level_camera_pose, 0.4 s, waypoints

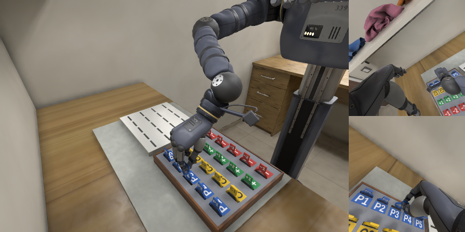R 23 366 339, -6 100 -3, -88 -6 -47, 0, tips 15 40 124, 16 55 125, 6 45 64, -10 43 57, -22 41 52. L 181 -3 312, 0 100 0, 78 0 63, 96, tips 15 12 123, 21 -106 124, 4 -106 125, -13 -107 122, -28 -104 102. Base. Camera 1325, -1 53 85, 100 3 0
R506591335494600497412494453000t500500500i500500500m500500500r500500500l500500500 L545499328500600500578500563096t500500500i500500500m500500500r500500500l500500500 B500500500

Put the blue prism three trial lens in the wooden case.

R506593335t501507498i501493497
